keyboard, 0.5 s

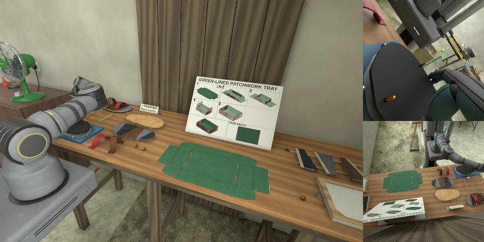R -548 453 814, -13 99 4, -32 0 -95, 81, tips 13 -22 97, 18 100 98, 3 97 101. Base. Camera 486, 1 45 89, 100 -3 0

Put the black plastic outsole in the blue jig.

> f12
